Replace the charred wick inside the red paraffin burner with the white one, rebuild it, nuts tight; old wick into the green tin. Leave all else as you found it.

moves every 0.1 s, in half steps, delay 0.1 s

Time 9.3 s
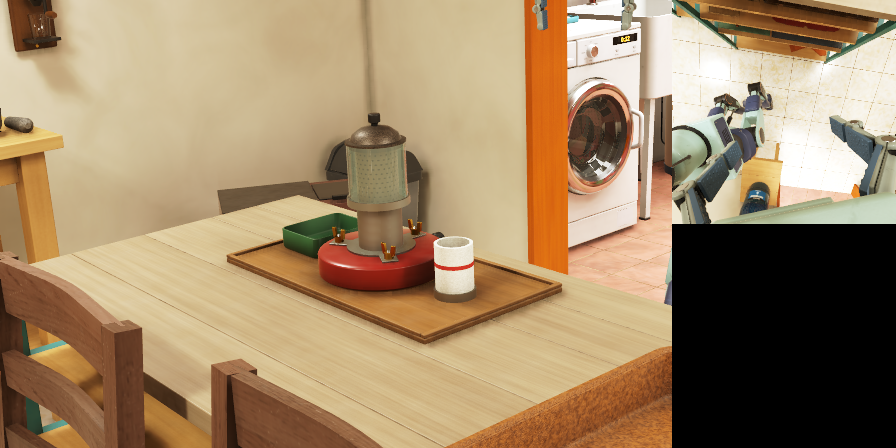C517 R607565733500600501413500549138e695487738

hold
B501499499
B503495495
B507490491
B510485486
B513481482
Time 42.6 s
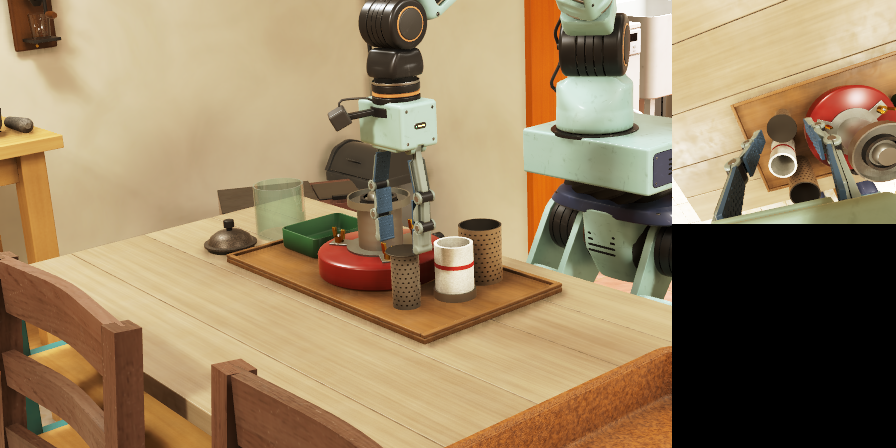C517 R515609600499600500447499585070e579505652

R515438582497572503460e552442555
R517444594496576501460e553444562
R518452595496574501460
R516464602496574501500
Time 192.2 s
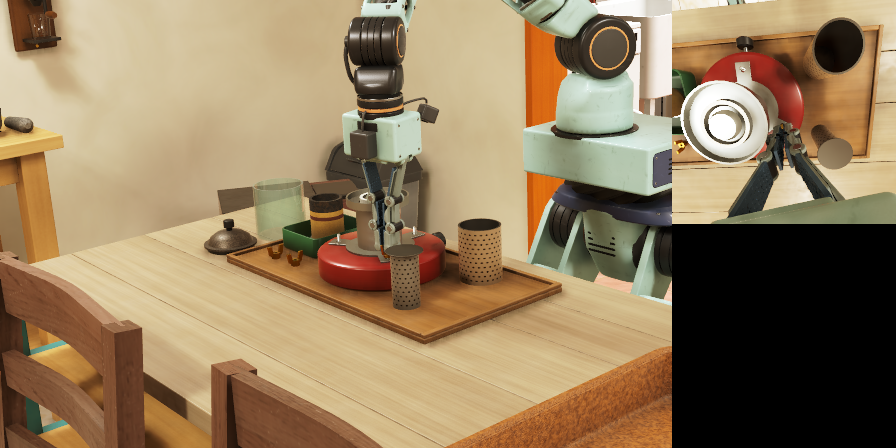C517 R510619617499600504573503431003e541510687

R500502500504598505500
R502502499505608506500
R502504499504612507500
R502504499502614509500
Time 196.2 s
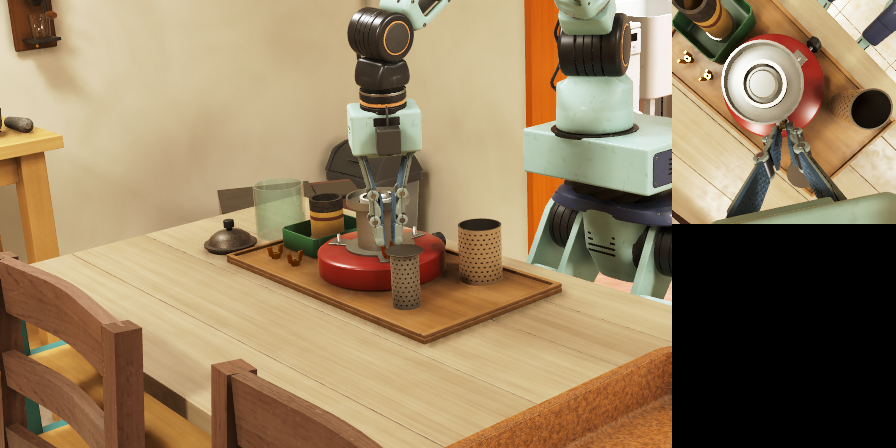C517 R511615616498599511598500520011e576505654

R500500500501386489500
R500500500501386489500
R500500500501386489500
R500500500501386489500
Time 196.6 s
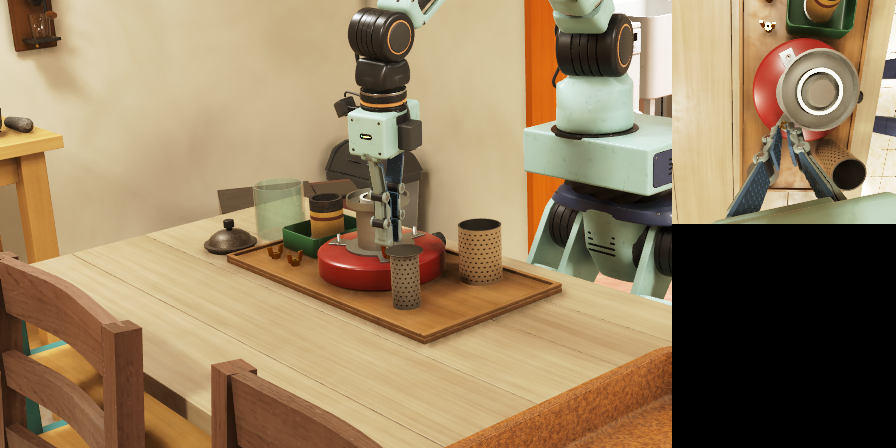C517 R511615616498599510547492588011e571503659

R500500500502384487500
R500500500502384487500
R500500500501384489500
R500500500501384489500
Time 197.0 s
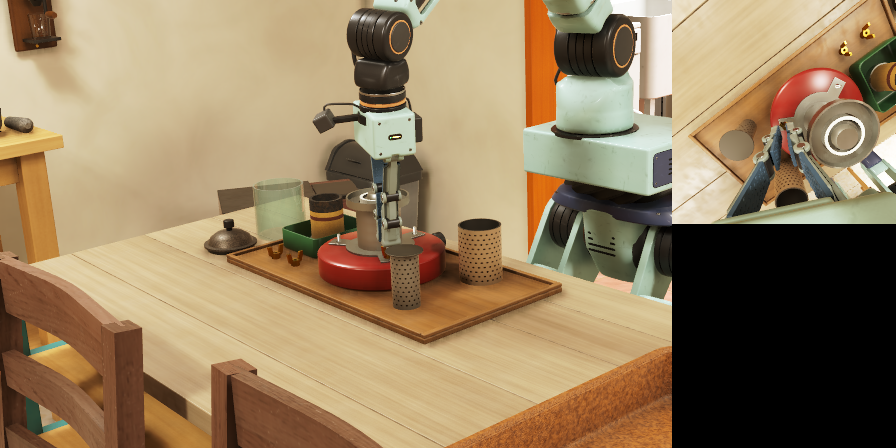C517 R511615616499599511462490592011e566503663

R500498500501384489500
R500500500501384489500
R501500502501386489500
R500500500501386489500
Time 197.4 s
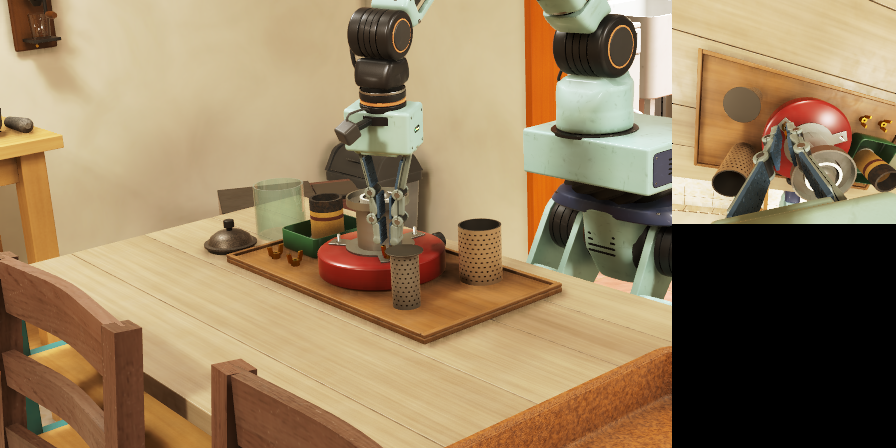C517 R511615616498599510405496529011e561503668

R500500500501384489500
R500500500502384490500e470508523
R500500500502384490500
R498500501501386489500
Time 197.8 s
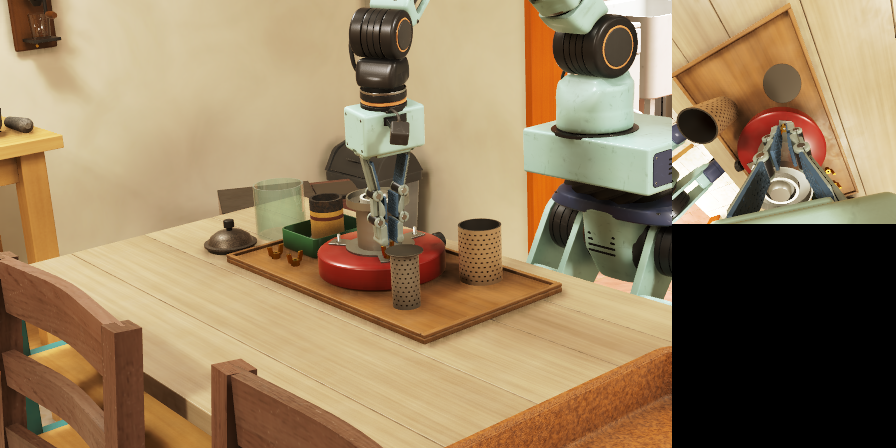C517 R511615616498599510416504445011e555504673

R500500500501386489500
R500500500501384489500
R500500500502384487500
R498500501502384487500
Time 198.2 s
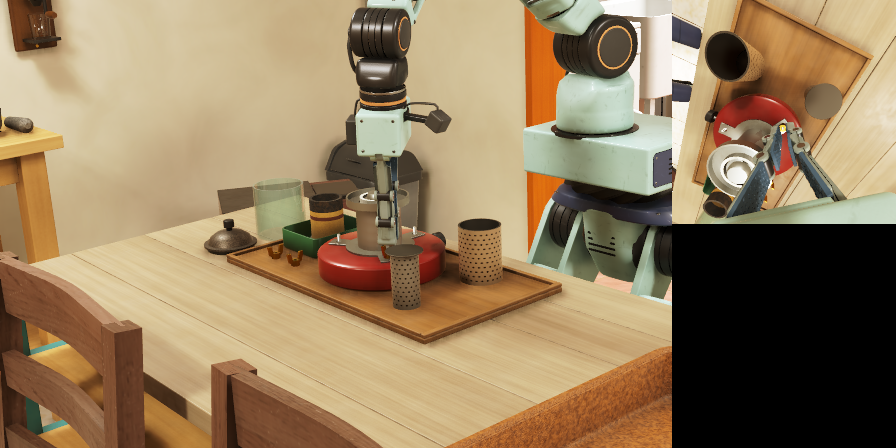C517 R511615616498599510489510401011e550506678

R500502503501386489500
R500500506502388490500
R500500506501408492500
R500502503500434494500
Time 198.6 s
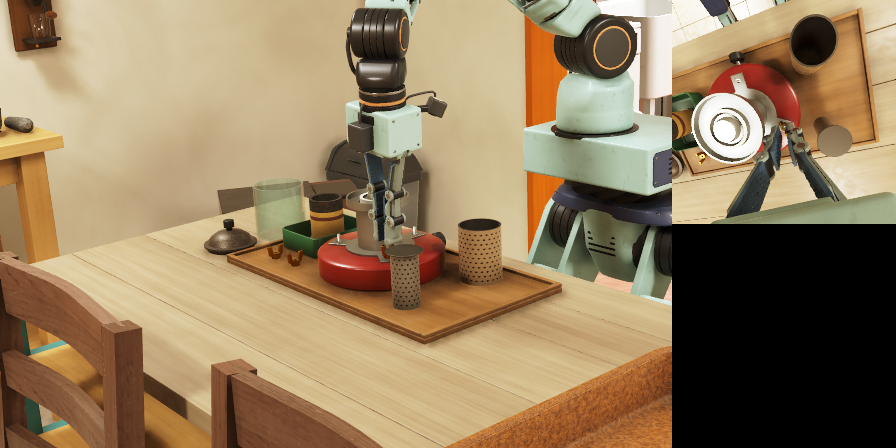C517 R511615617498599511567509426011e544509682

R500508503500466497500
R500516500
R498516501500504500500
R500514500500508500489
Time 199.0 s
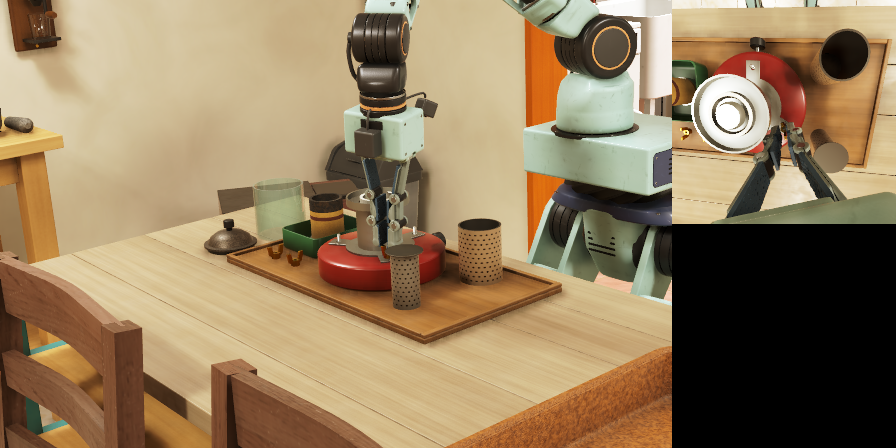C517 R511618617498599511581508443011e542511684

hold
R500502500
hold
hold
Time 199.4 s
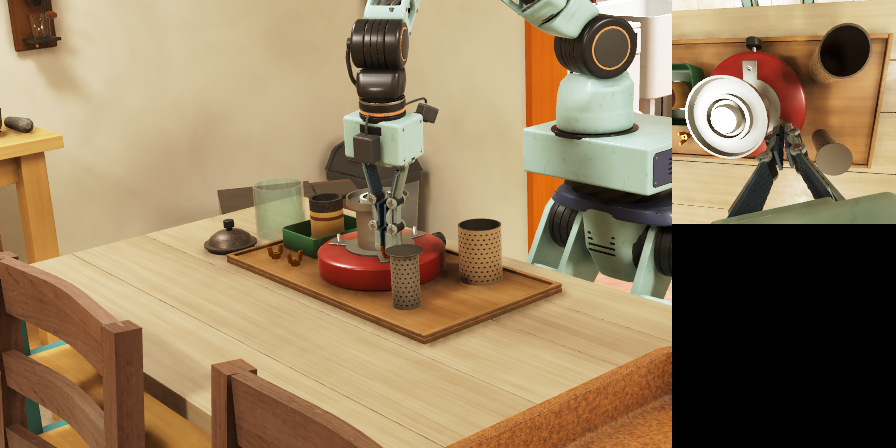C517 R511619617499599511580508440004e542512683

hold
hold
hold
R500500500500530503500
R500500500498562507500
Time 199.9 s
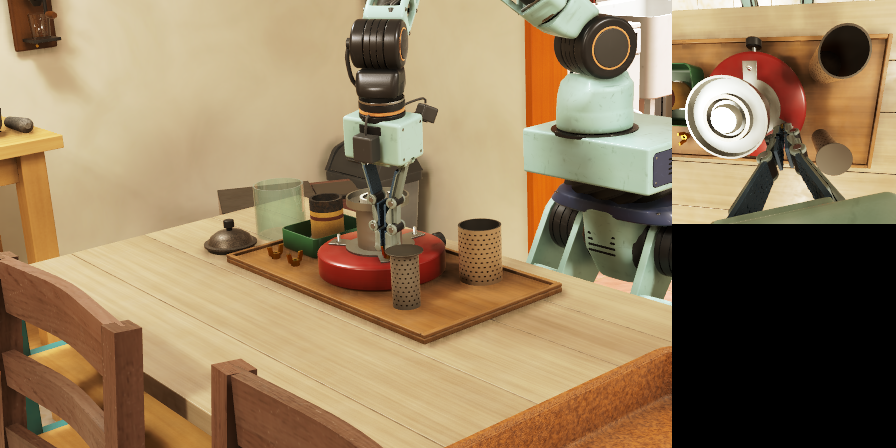C517 R511619617499599510578507438003e542512683

R500500500498586510500
R500500500496600511500
R500500500495608510500
R500500500495610510500
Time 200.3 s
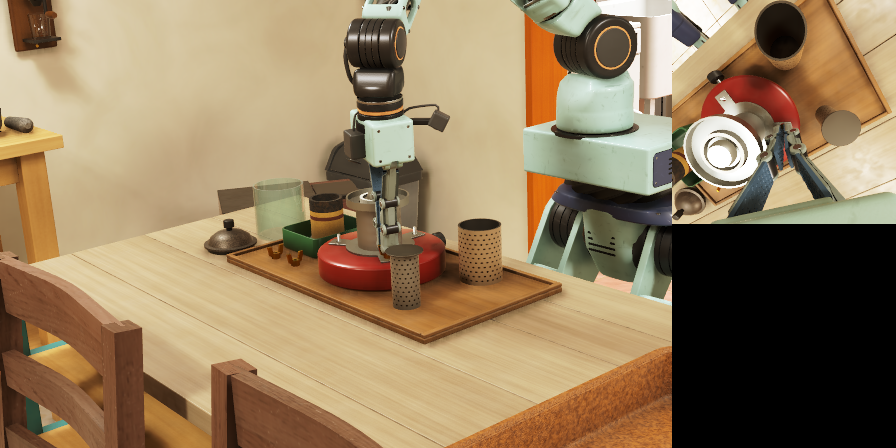C517 R511619617500600508521508403003e545509681

R500500500499612508500
R500500500502610509500
R500500500502610509500
R500502500502610509500
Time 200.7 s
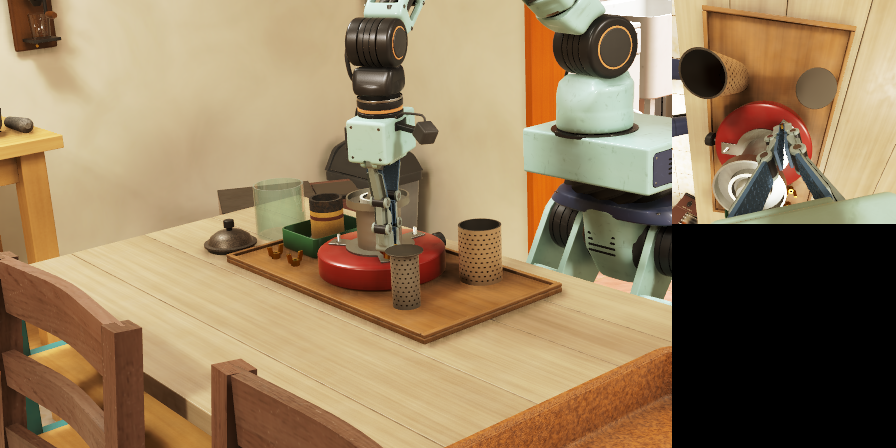C517 R511619617500600506442505419003e551505678

R500502500501612507500
R500502500501610507500
R500502500501610507500
R500502500502610506500
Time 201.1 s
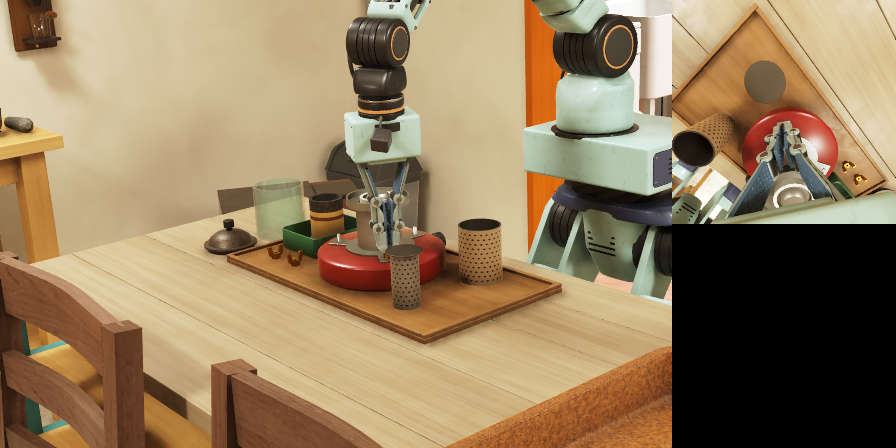C517 R511619617499600506401500489003e556503673

R500502500502610506500
R500502500501610507500
R500502500501612507500
R500502500499610508500
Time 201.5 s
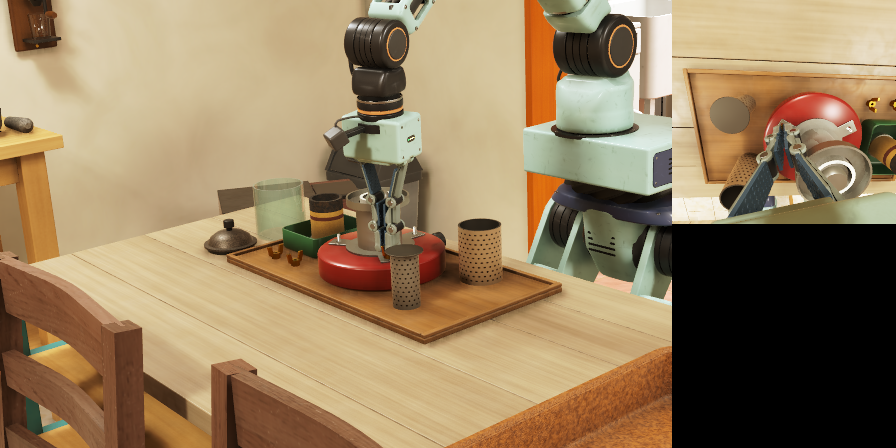C517 R510619617500600507425495566003e561503668

R503502500499610508500
R502502499501610510500
R502502499502612509500
R502502499499612508500
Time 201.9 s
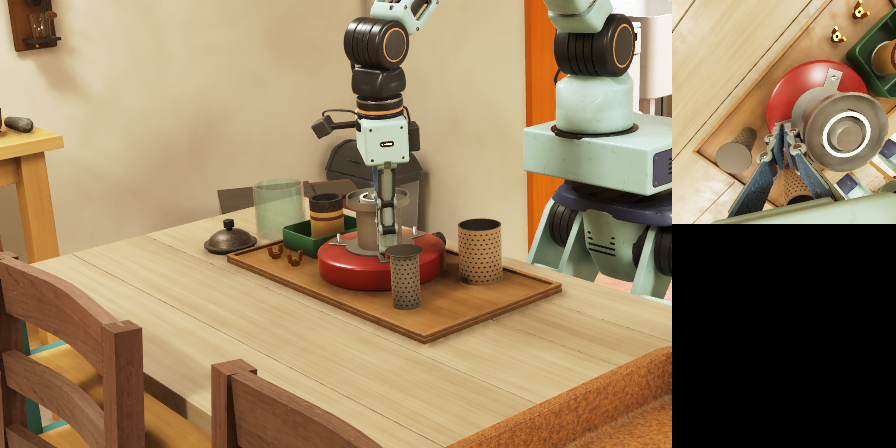C517 R510619617500600507500493600003e566503663

R502502499499610508500
R502502499501610507500
R502502499501608507500
R502504499502610509500e520508477
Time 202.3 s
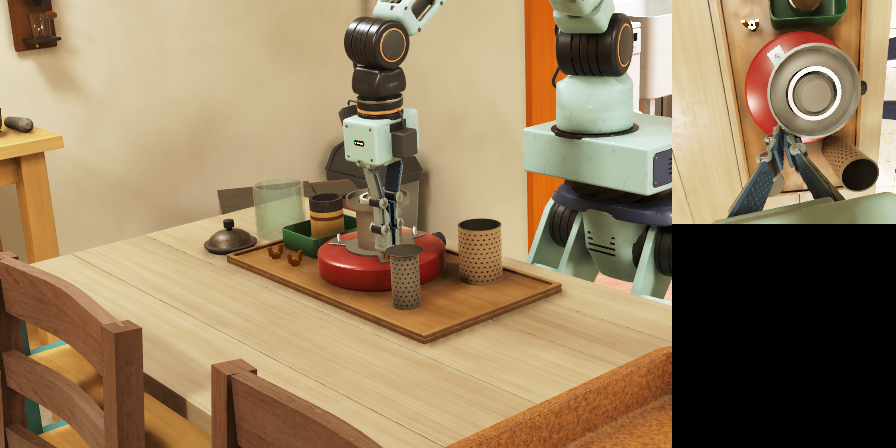C517 R510619617500600506574496567003e571503659

R502504499504610507500
R502504499504610507500
R502504499505610509500
R502504499506608510500
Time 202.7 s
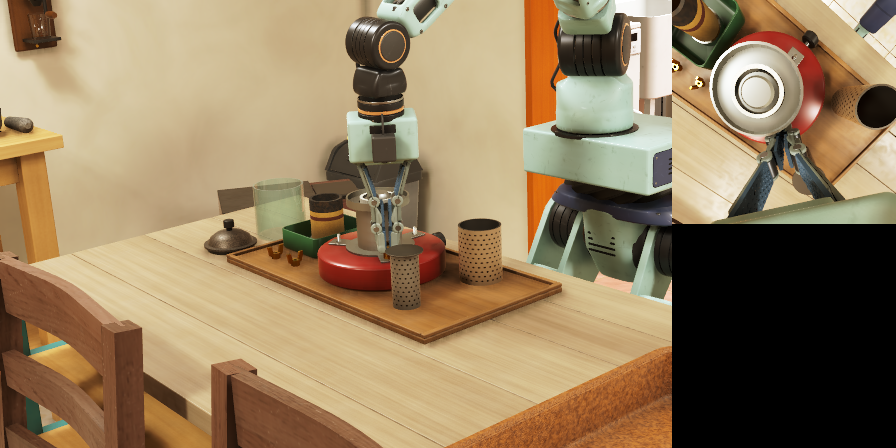C517 R511619617499600507599502490003e575505654

R502504499505586509500
R502504499504562507510
R500504500503534503505
hold
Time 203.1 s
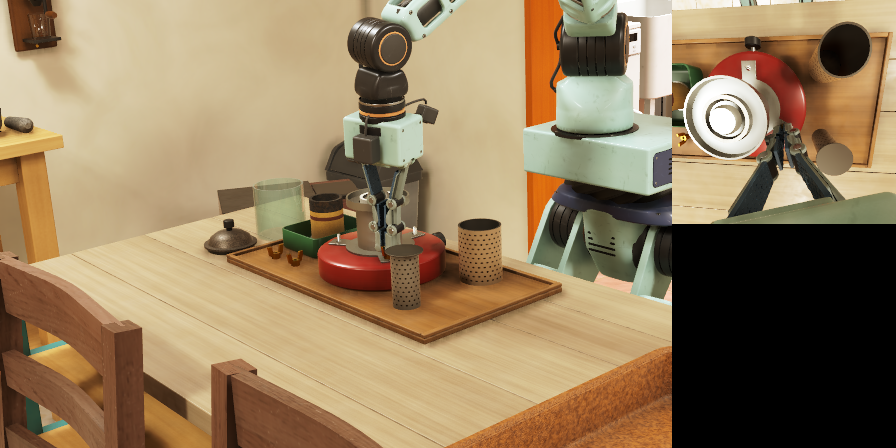C517 R511619617499599510577508437007e580508648

hold
R499500498
R500490497
R500478494500492500500
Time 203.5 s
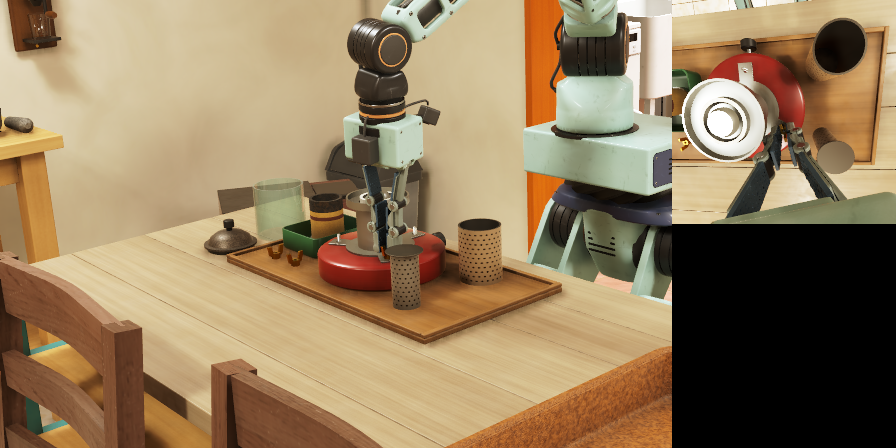C517 R511619617499599511576508436011e580509648

R502480496499452496500
R500492497501408492500
R499498498501388489500
R500498497501384489500
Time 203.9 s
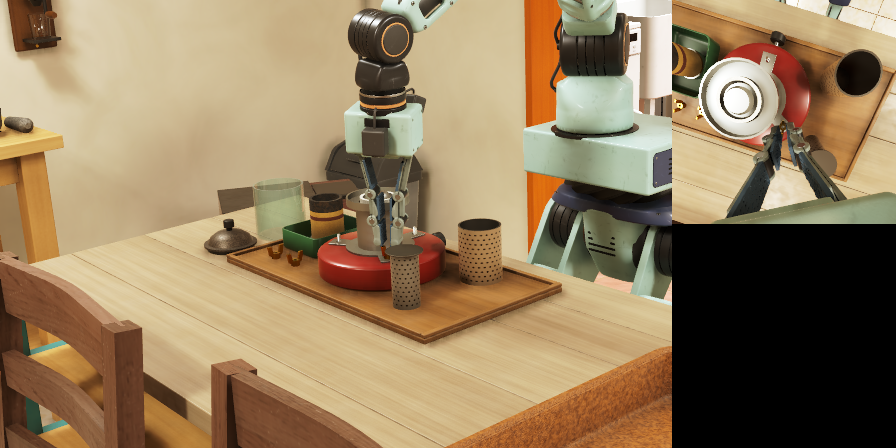C517 R511616616498599511597504476011e579506651

R500498500501384489500
R500500500501384489500
R500500500501384489500
R500500500501386489500
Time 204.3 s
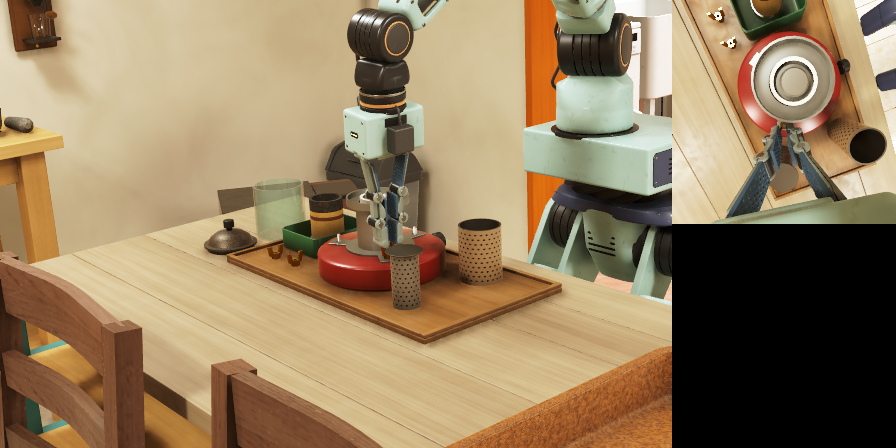C517 R511616616498599510580495560011e574504656

R500500500501384489500
R500500500501384489500
R500500500502386490500
R500500500502384490500
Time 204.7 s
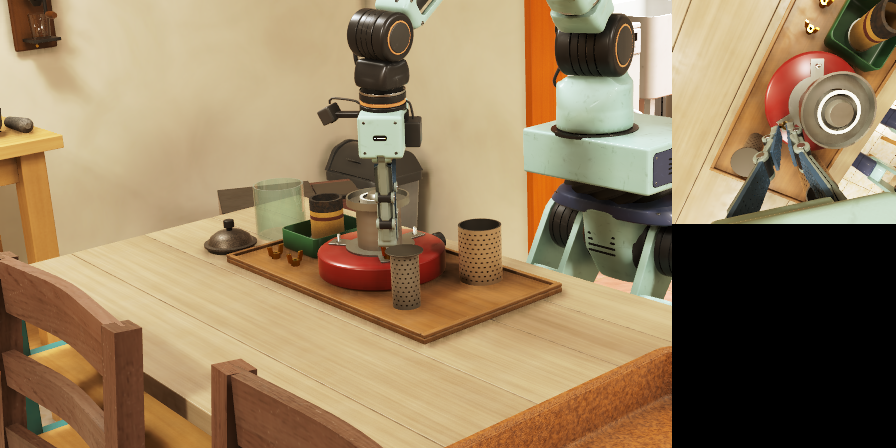C517 R511615616498599510505490599011e569503661

R500500500502384487500
R500498500502384487500
R500500500501386489500
R501500502501386489500
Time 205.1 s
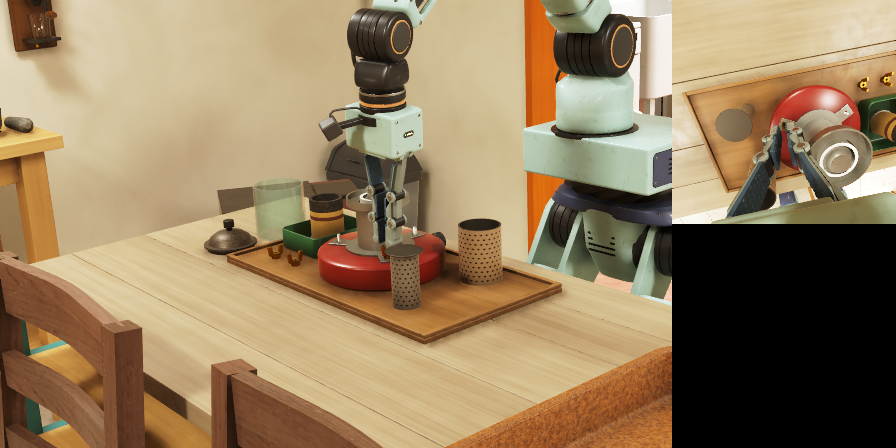C517 R511615616498599510426492567011e564503665

R501500502501386489500
R500500500501384489500
R500500500501384489500
R500500500501384489500
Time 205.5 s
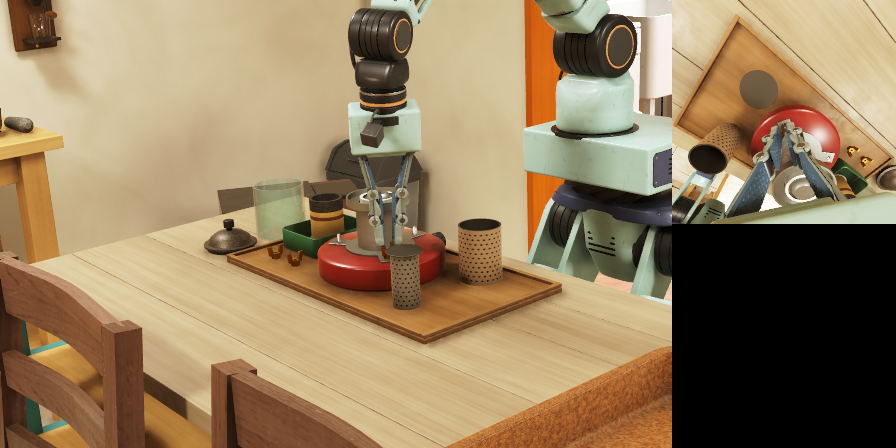C517 R511615616498599510401500486011e559503670

R500500500502384490500
R500500500502386490500
R500500500502386487500
R498500501502384487500
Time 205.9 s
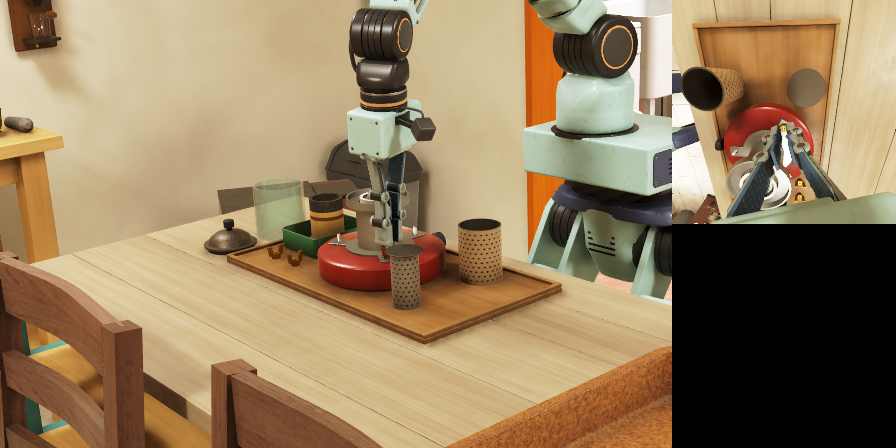C517 R511615616498599510447508416011e554505674

R500500500501384489500
R500500500501384489500
R500500503501386489500
R500500506501388489500
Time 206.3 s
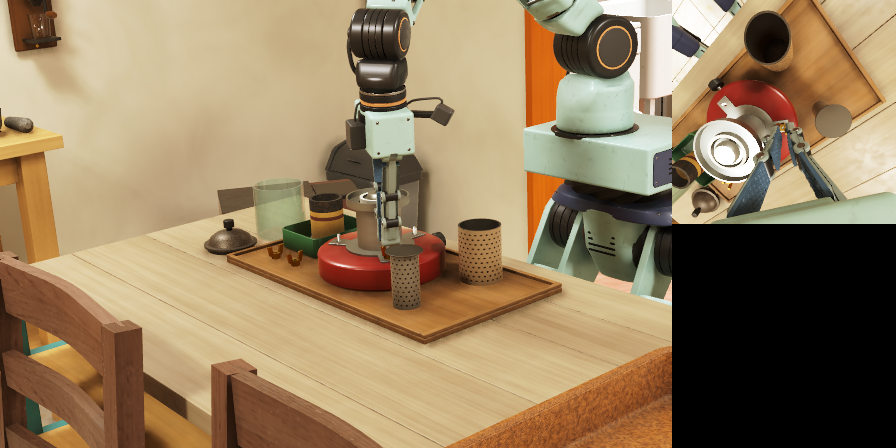C517 R511615616499599511532510406011e548507679

R500500506501408492500
R498502504502436493500
R498508501502466496500
R498516501
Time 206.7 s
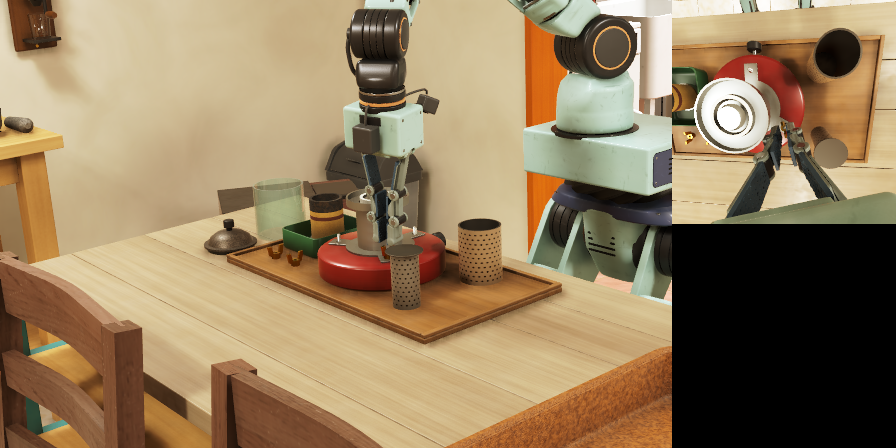C517 R511616617499599511580508441011e544510682

R501518502498502501500
R501514502498506501489
R500506500500506500500
hold
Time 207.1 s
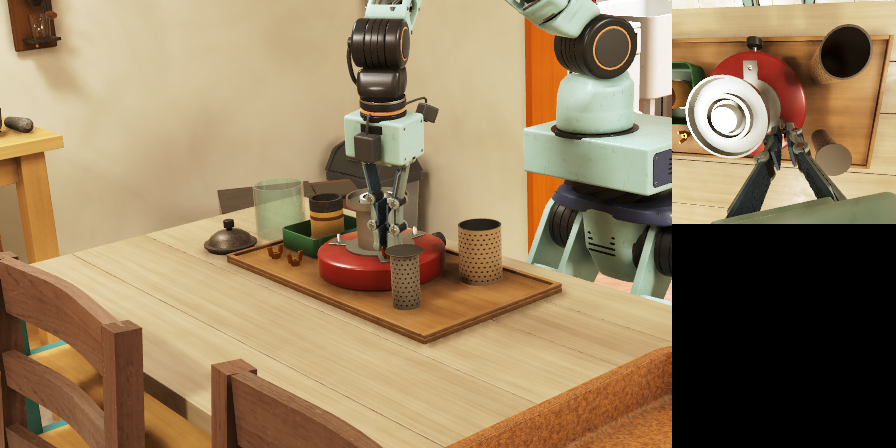C517 R511619617498599510580508441006e543510682

hold
hold
hold
hold
hold
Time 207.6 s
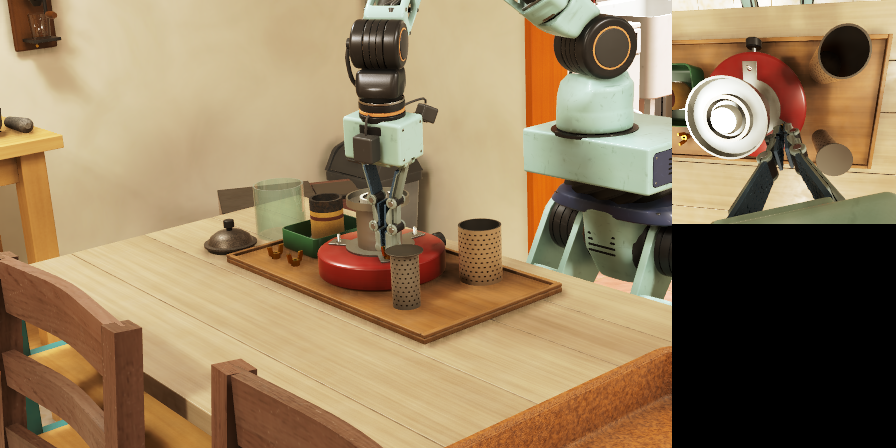C517 R511619617499599511580507440003e543511682

R500502500498530504500
R500502500498562507500
R500502500497586508500
R500502500496600511500
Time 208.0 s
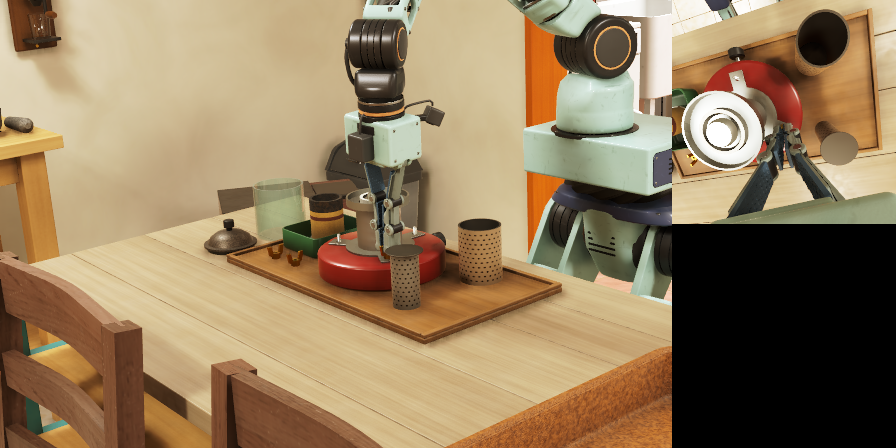C517 R511619617500600510558508419003e544510681

R500502500496610511500
R500502500498610510500
R500502500499610508500
R500502500499610508500
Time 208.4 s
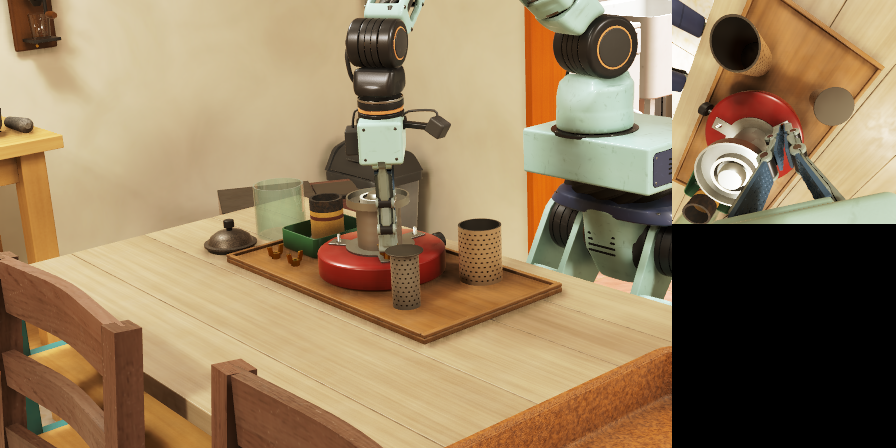C517 R511619617500600506480506402003e549506679

R500502500501612507500
R500502500501612507500
R500502500504610507500
R500502500504610507500
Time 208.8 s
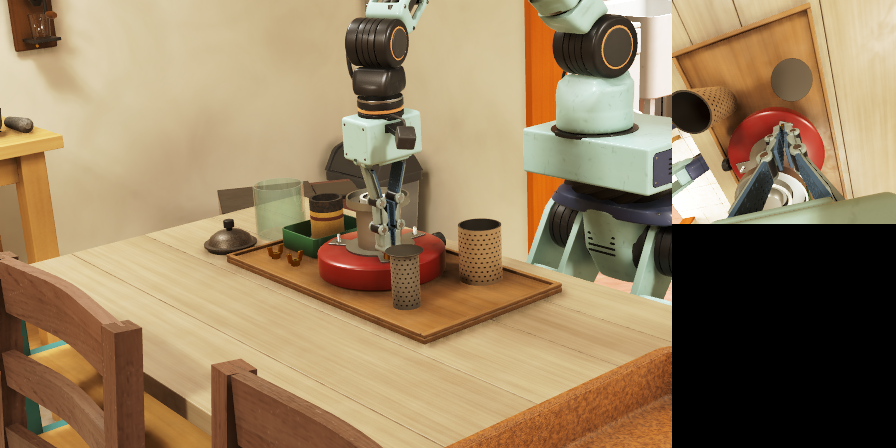C517 R511619617499600505413502450003e555504675

R500502500501610507500
R501502502501610507500
R501502502501610507500
R501502502501612507500
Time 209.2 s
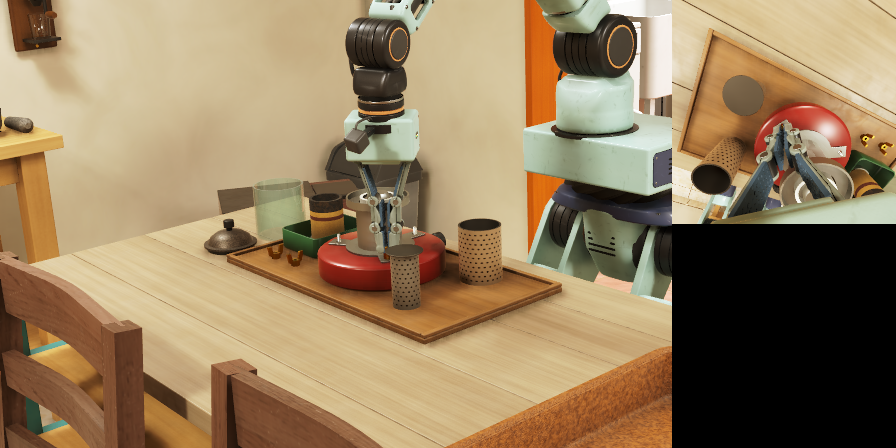C517 R510619617499600506405497531003e560503670

R501502502501610507500
R501502502499610508500
R501502502499612508500
R503502500499612508500
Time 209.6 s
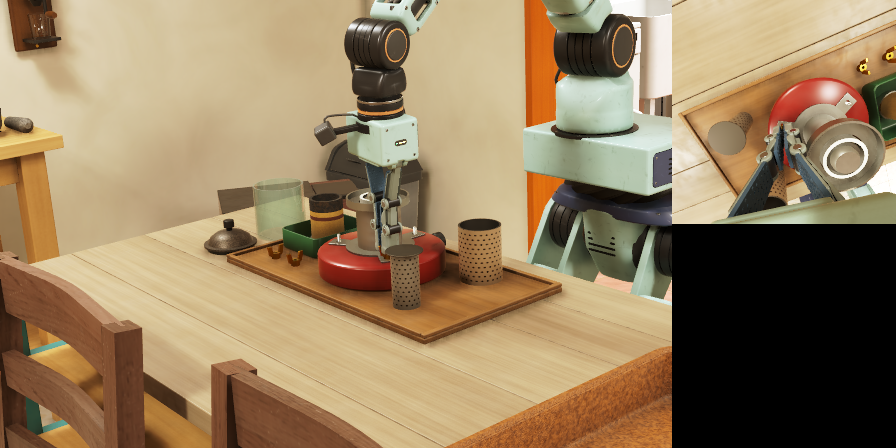C517 R510619617499600507459494591003e565503665

R503502500501612507500
R503502500501610507500
R502504499501612507500
R502504499502610509500e520506480
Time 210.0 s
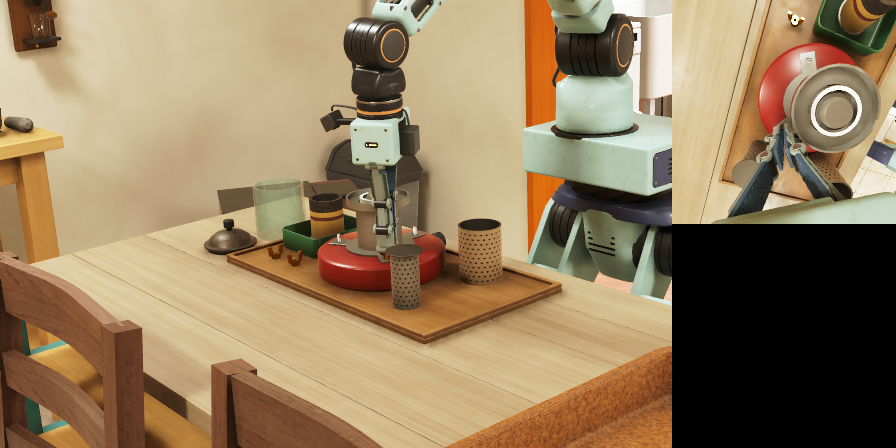C517 R510619617500600506542495591003e569503660

R502504499502610509500
R502504499501610507500
R502504499501610507500
R502504499501610507500
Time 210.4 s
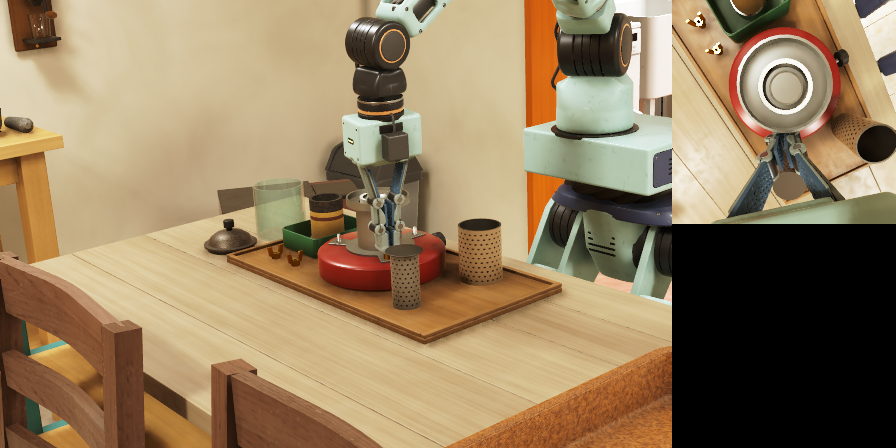C517 R510619617499600506595499530003e574504656

R502504499501610507500
R500504497501610507500
R500504497501612507500
R499504498501604507500e530522467
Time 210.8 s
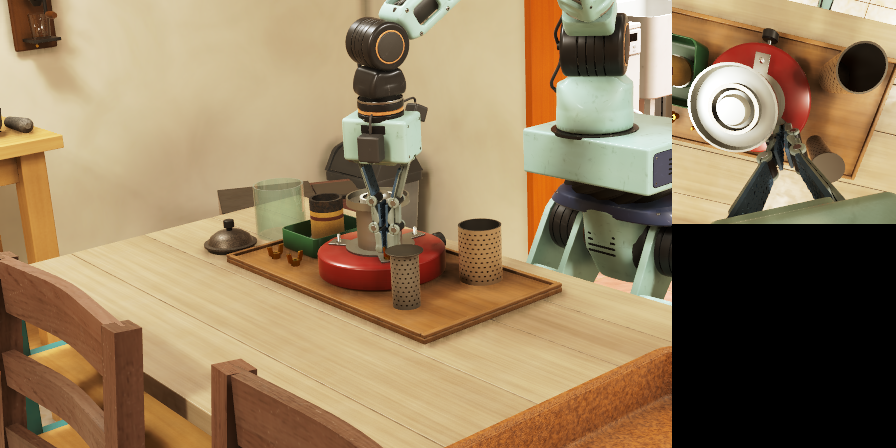C517 R511619617500600507586504450003e578507650

R499504498500578506500e532524467
R499504498500548506500e529520472
R499504498501524504500
hold
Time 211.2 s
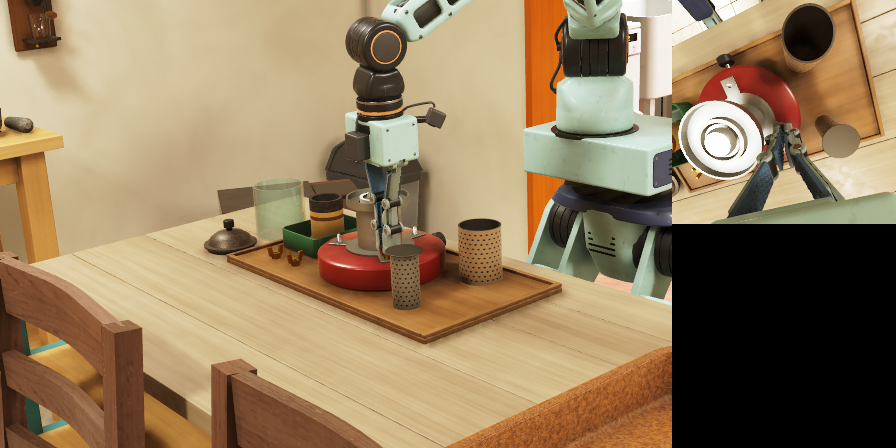C517 R511619617500600507551506414003e584511644

hold
R499504498498502501510
R499504498498502501505
R500504500501500502500
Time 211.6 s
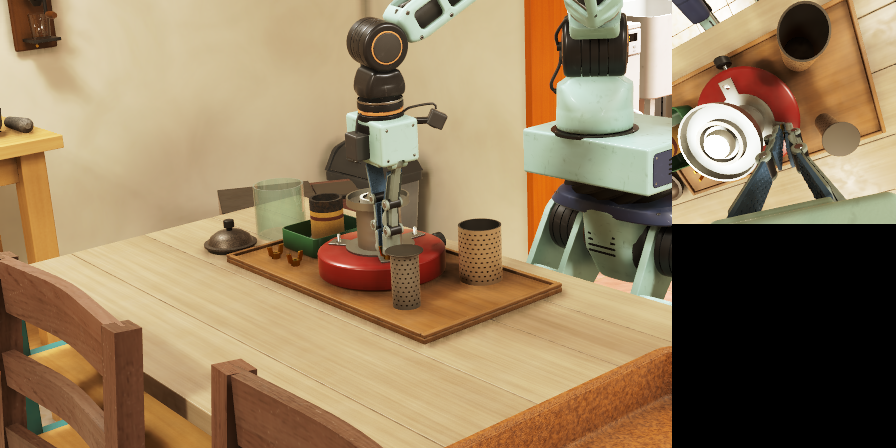C517 R511619617500600506549506413011e584512643

hold
R500500500
R500492497506500500500e511510488
R500478494508500501500e519518479
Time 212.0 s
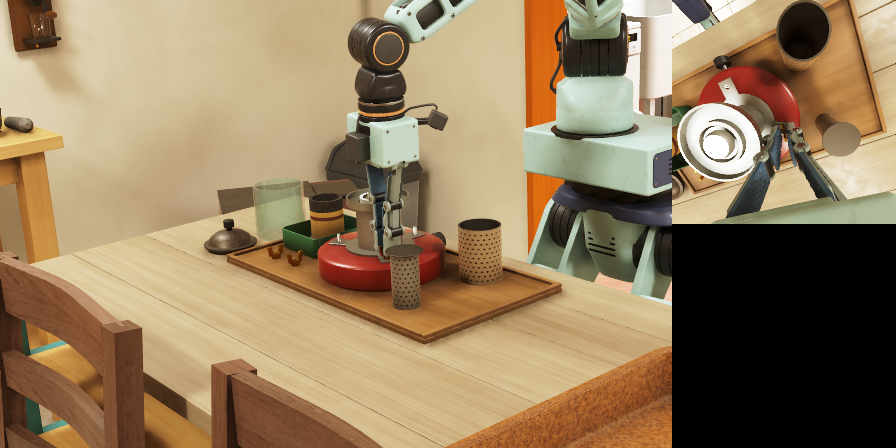C517 R511619617499600508549507413011e585512643

R504466486e520514483
R503456485503492500500e516504494
R501440492502462496500e506482513
R497424500499428493500
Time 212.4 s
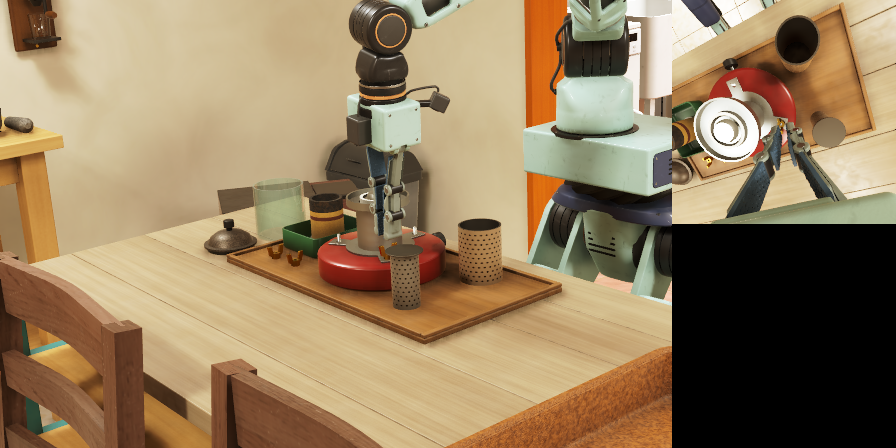C517 R511610614498599512554511417011e589514640

R491412508497406490500
R485410513498396488507
R471422525498396491500
R459438538498396491500
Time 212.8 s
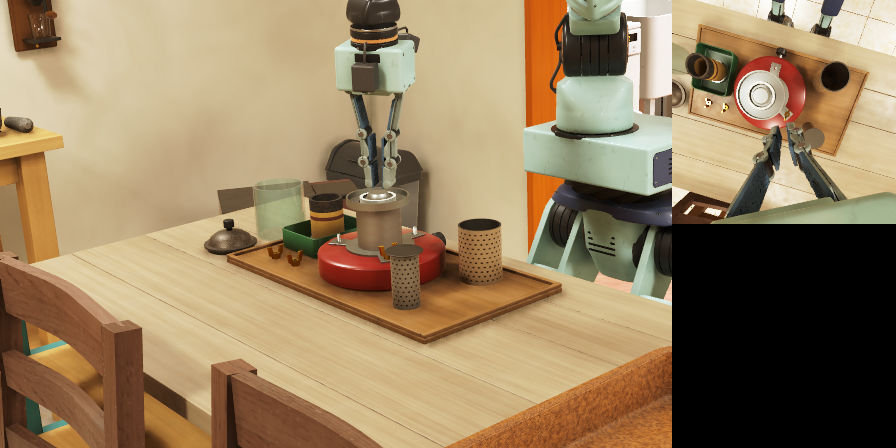C517 R509592616498600509596504472016e586504650

R445470550498396491500
R437506556498396491500
R437536556496394493500
R442550552496394495500
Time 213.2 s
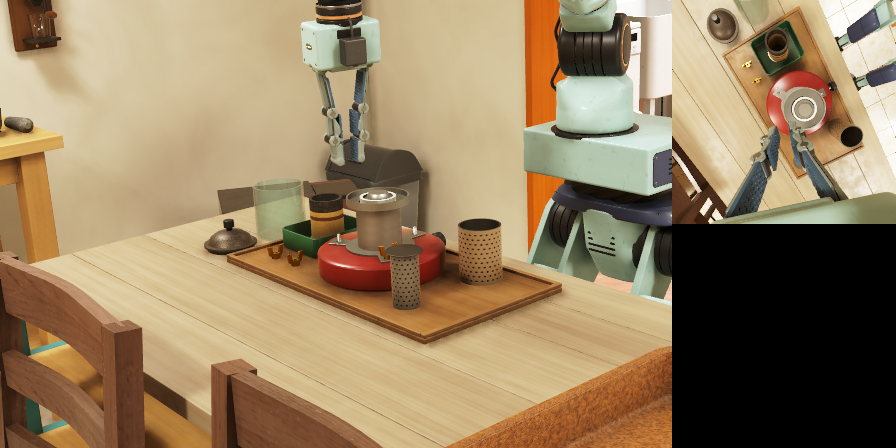C517 R497588628499600506587497549018e577500659

R447560548496394495500
R448566544496394495500
R450570546496392498500
R454570542496394498500
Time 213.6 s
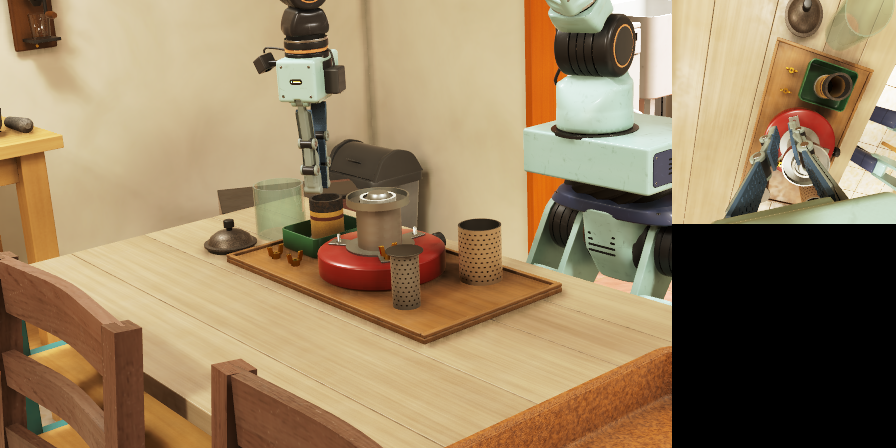C517 R485602639500600503526497596018e564502666

R459572538497396500500
R461568531496404501500e454526521
R473552523496426501500
R485534513497452500500
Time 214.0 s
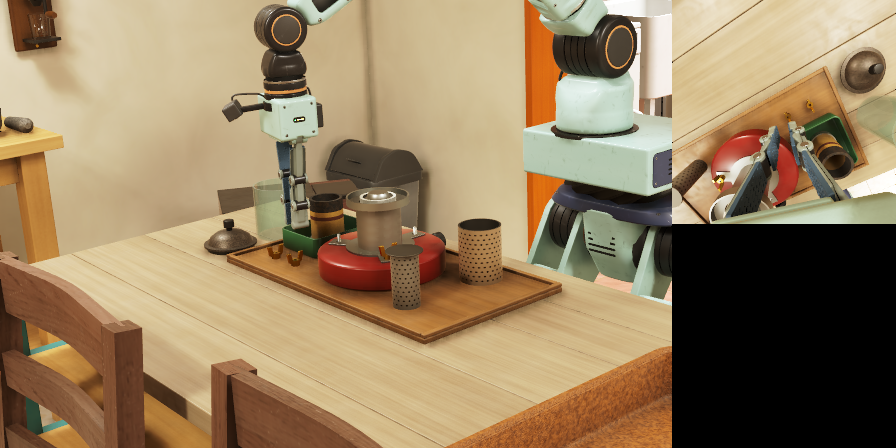C517 R477617647500600501454500589018e553508671

R494518505498476501500
hold
hold
R500498500500500500500
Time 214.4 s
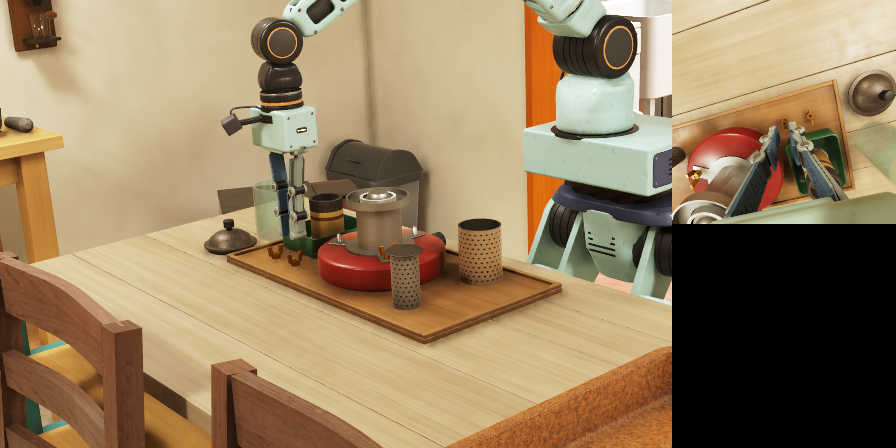C517 R475620648500600500440500580018e549509673

hold
R500504500
R501518502
R501534502
